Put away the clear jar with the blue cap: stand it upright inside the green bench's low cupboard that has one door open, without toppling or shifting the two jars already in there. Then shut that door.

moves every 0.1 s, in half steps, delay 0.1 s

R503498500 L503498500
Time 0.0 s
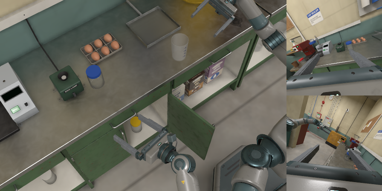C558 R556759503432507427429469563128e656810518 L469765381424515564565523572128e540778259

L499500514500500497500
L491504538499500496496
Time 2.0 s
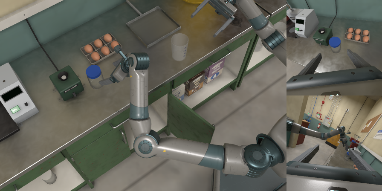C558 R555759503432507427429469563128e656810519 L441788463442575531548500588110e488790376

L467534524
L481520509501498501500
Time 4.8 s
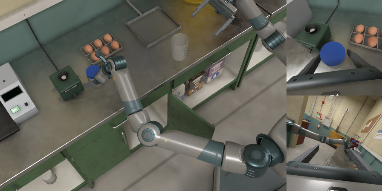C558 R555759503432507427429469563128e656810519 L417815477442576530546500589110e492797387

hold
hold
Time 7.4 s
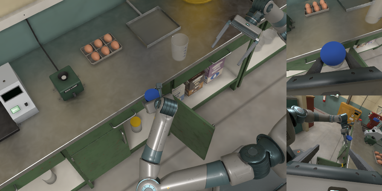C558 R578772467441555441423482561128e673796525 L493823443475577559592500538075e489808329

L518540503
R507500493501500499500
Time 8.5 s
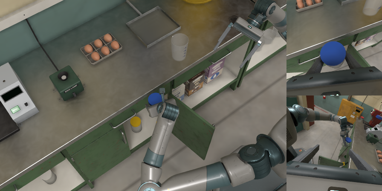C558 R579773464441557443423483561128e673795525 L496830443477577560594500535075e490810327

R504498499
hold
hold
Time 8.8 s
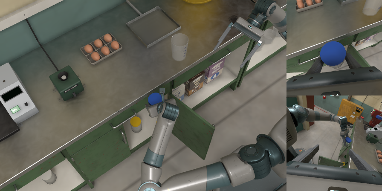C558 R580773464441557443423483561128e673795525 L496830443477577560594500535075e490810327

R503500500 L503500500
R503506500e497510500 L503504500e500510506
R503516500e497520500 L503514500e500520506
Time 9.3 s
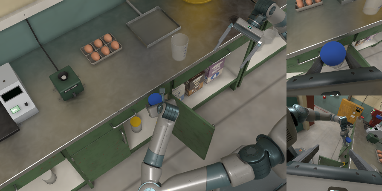C558 R580774464441557443423483561128e673796525 L496832444477577560594500535075e490811327

R503546497e500548500 L501546499e500550503
R503556497e500558500 L504554499e500556503
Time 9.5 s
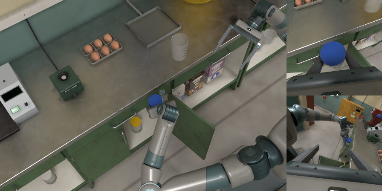C558 R580778464441557443423483561128e673801525 L495836444477577560594500535075e490816327

R503566500e501566499 L504564499e501562501
R503562500e500564500 L503560500e501560501
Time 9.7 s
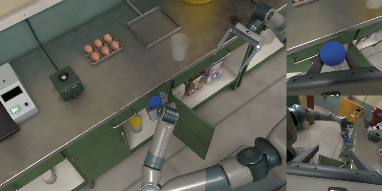C558 R580784464441557443423483561128e673806525 L496841443477577560594500535075e490820327

R503558500e500560500 L501556499e501556501
R503552500e500556500 L501552499e500554503
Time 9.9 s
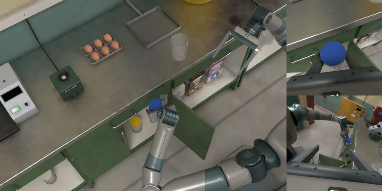C558 R580787464441557443423483561128e674809525 L496845444477577560594500535075e490823327

R503556500e500560500 L501556499e500558503
R503554500e499558499 L503554500e498558504
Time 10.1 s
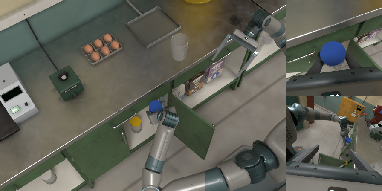C558 R580793464441557443423483561128e674815525 L496851443477577560594500535075e490829326

R503558500e500562500 L503558500e500562503
R503556497e499558499 L503554500e500560503
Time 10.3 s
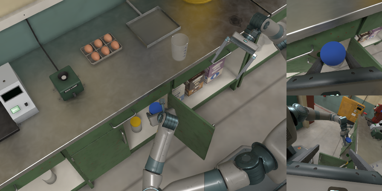C558 R580798464441557443423483561128e674820525 L496855444477577560594500535075e490834327

R503550497e499554499 L501550499e500556503
R501548499e497552500 L501546499e498554504
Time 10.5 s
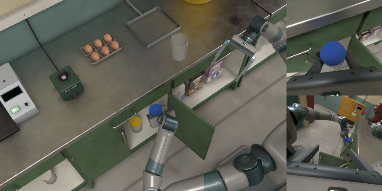C558 R580802464441557443423483561128e674824525 L496860444477577560594500535075e490838327

R503552500e497556500 L501550499e498556504
R503556500e499560499 L501554499e498560504
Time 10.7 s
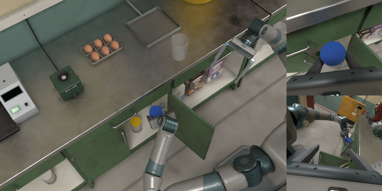C558 R580806464441557443423483561128e674828525 L496864443477577560594500535075e490843327

R503560500e500564500 L503558500e500562503
R503556500e500560500 L503556500e500560503
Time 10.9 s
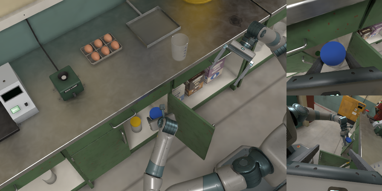C558 R580810464441557443423483561128e674831525 L496868443477577560594500535075e490845327

R503554500e500558500 L503554500e500558503
R503554500e500558500 L501554499e500558503
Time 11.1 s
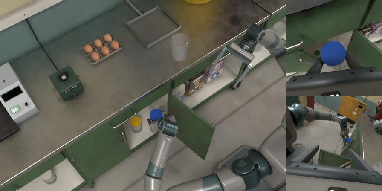C558 R580815464441557443423483561128e674836525 L496872444477577560594500535075e490850327

R501556499e499560499 L501554499e500560503
R501554499e499558499 L501552499e500558503
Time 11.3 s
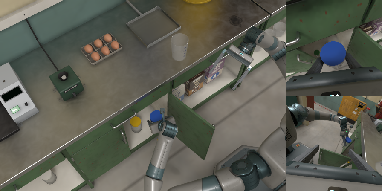C558 R580819464441557443423483561128e674840525 L496877444477577560594500535075e490854327

R503550497e497554500 L501548499e498556504
R504554499e500556500 L503552500e498556504
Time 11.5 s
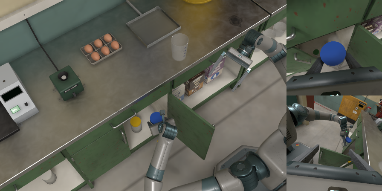C558 R579824464441557443423483561128e674845525 L496881443477577560594500535075e490859327

R504556499e500560500 L503556500e498560504
R503560500e500562500 L501558499e500562503
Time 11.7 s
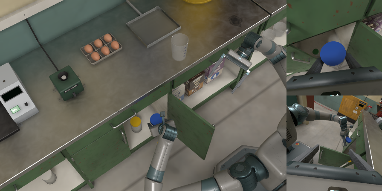C558 R580828464441557443423483561128e674849525 L496886443477577560594500535075e490863327

R503558500e497564500 L501558499e500564503
R503560500e497564500 L501560499e500564503
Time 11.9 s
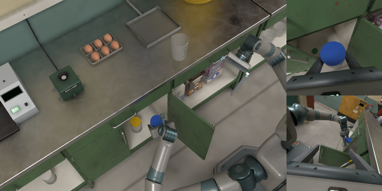C558 R580834464441557443423483561128e674856525 L496892443477577560594500535075e490870327

R501560499e497564500 L503560500e500564503
R501558499e499562499 L503556500e498562504
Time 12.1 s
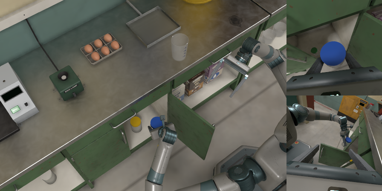C558 R580838464441557443423483561128e674859525 L496895443477577560594500535075e490873327

R501552499e497556500 L503550500e498560507
R503542500e496548498 L501540499e498556507
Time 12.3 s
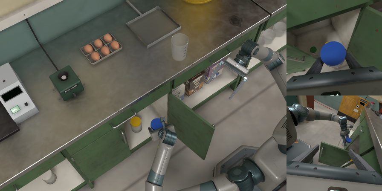C558 R580843464441557443423483561128e674864525 L496900443477577560594500535075e490878327

R503532500e497538500 L500530500e498544504
R503520500 L500518500e500528506
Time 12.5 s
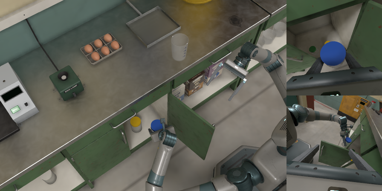C558 R580847464441557443423483561128e673869525 L496904443477577560594500535075e490884327

hold
hold
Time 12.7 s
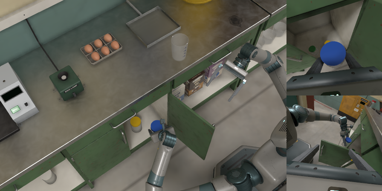C558 R580848464441557443423483561128e673870525 L496905443477577560594500535075e490885327

hold
R501500499
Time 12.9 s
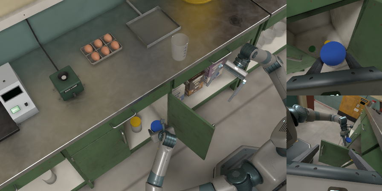C558 R580848464441557443423483561128e673871525 L496906444477577560594500535075e490885327

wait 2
L499520511
L497544527
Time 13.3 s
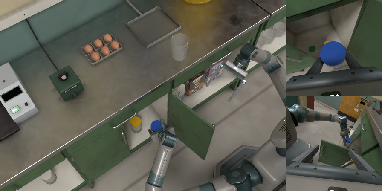C558 R580848464441557443423483561128e673870525 L496906444477577560594500535075e490885327

L494576545
L491596559
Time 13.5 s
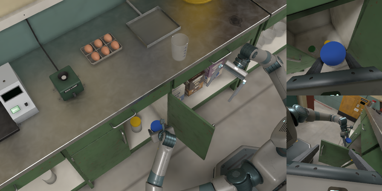C558 R580848464441557443423483561128e673870525 L495908445477577560594500535075e490887328

L489612566500502500500
L489616572501504501500
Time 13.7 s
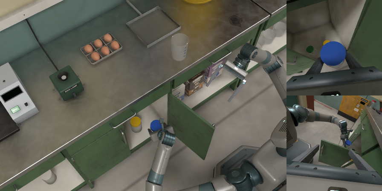C558 R580848464441557443423483561128e673870525 L495915449478577560594500535075e490891331

L488618574501506501500
L490618576501506501500
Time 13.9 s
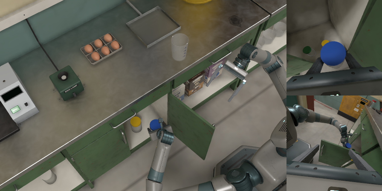C558 R580848464441557443423483561128e673870525 L493927456478577560594500534075e491899337

L490616579501506501500
L492614579503508500500
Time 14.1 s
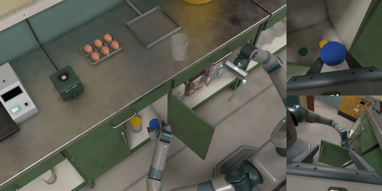C558 R580848464441557443423483561128e673870525 L492934461479577561595500532075e492902339

L494610580501510501500
L494606580501512501500
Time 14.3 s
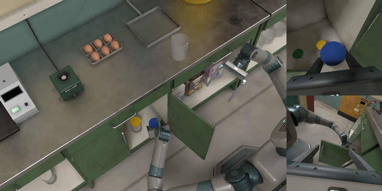C558 R580848464441557443423483561128e673870525 L492946469481577561595500530075e494909346

L494604583500512500500
L494600583500512500500
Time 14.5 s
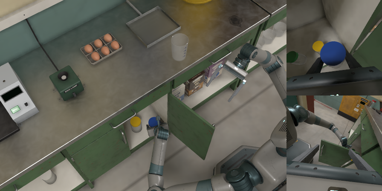C558 R580848464441557443423483561128e673870525 L491955475483577562596500527075e496913351

L494594580500510500500
L491584577501508501500e531546574
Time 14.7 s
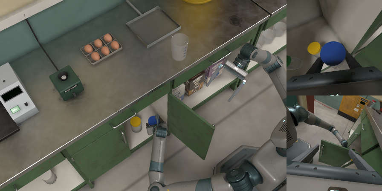C558 R580848464441557443423483561128e673870525 L490963482485577562597499523075e498917357

L490570573501502501500
L487556567501496501500
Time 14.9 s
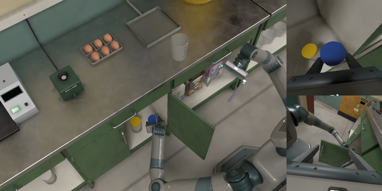C558 R580848464441557443423483561128e673870525 L490970488487577563598499521075e500920362

L486540560501490501500
L485528553501486501500
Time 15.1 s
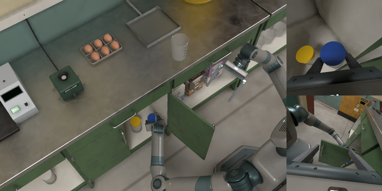C558 R580848464441557443423483561128e673870525 L489975494486577563598500522075e503923368

L486524544501484501500
L488524538500486500500
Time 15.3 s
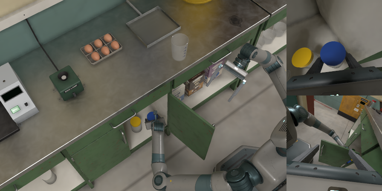C558 R580848464441557443423483561128e673870525 L488977497484576562597500525075e504924370

L490528528500488500500
L493530517
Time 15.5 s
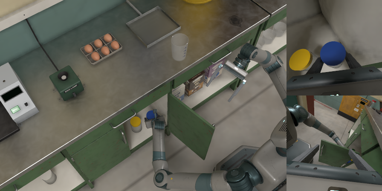C558 R580848464441557443423483561128e673870525 L486980501481576562595500530075e506925375

L497528508
L500526503
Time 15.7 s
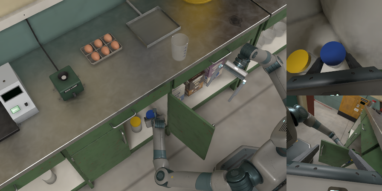C558 R580848464441557443423483561128e673870525 L486982502480577561595499531075e507926376

L499516501
hold
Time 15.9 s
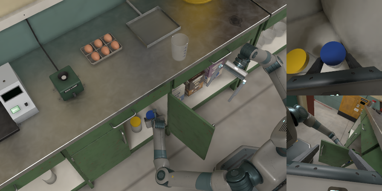C558 R580848464441557443423483561128e673870525 L486985503480576561595499532075e508927377

hold
hold
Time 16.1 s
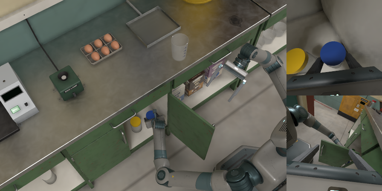C558 R580848464441557443423483561128e673870525 L486985503479576561595500532075e508927377

L501502499500500500514
hold
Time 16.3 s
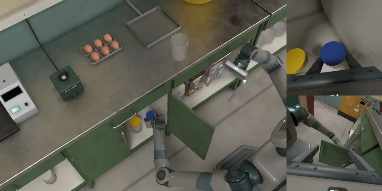C558 R580848464441557443423483561128e673871525 L486985503479576561595500532089e508927377

hold
hold
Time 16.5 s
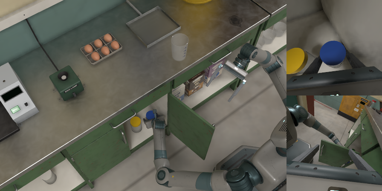C558 R580848464441557443423483561128e673871525 L486985503479576561595500532089e508927377

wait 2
L501494499
L505480488
L509464474
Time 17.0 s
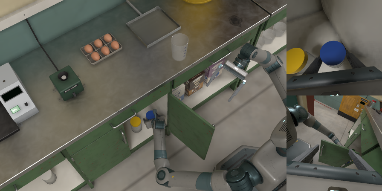C558 R580848464441557443423483561128e673870525 L486985503479576561595500532089e508927377

L512448460
L514440453
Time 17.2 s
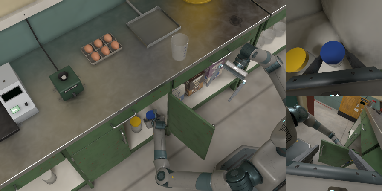C558 R580848464441557443423483561128e673870525 L486982500479576561595500532089e506926373

L517436450
L519436449e480484453
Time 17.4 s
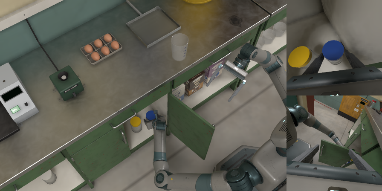C558 R580848464441557443423483561128e673870525 L487979498479576561595500532089e505925371

L519434443
L518434436500500500503
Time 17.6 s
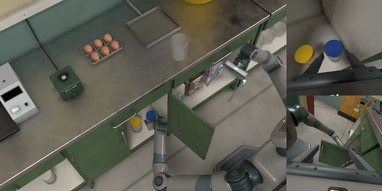C558 R580848464441557443423483561128e673871525 L489973493479576561595500532089e503923365

L516432422500498500500
L515430409500498500503
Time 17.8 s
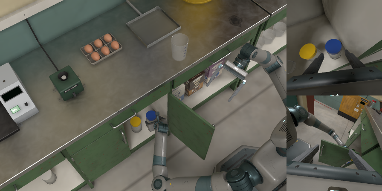C558 R580848464441557443423483561128e673871525 L490969489479576561595500532092e502922363

L515432393499496499500
L513434382499496499504
